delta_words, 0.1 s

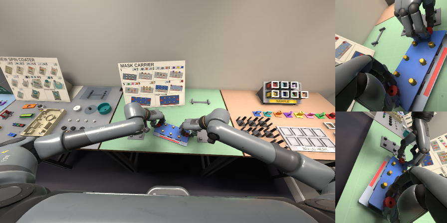R 111 572 290, 0 100 0, -91 0 41, 18, tips 17 31 122, 25 66 124, 6 65 124, -13 40 64. L -57 571 354, -1 100 1, -77 0 -64, 18, tips 17 -31 122, 25 -66 124, 6 -64 124, -13 -40 62. Base. Camera 618, 0 78 62, 100 0 0

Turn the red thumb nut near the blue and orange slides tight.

R left 1 up 1 near 1 cw 21 close 15t501511497i499492498m500492497r500500498 L up 1 away 1 tipnear 1 cw 20 close 15t501488497i499507498m500506498r500500497
